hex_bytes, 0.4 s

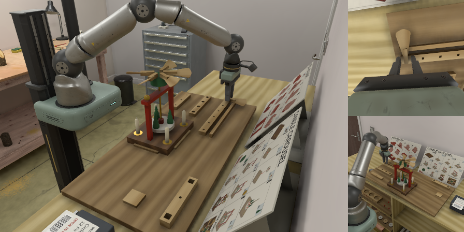R 230 462 1012, 1 100 2, -50 3 -86, 28. Base. Camera 1381, -1 48 88, 100 1 0

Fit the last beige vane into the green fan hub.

7FB7FF83D80080080FBE0800800800
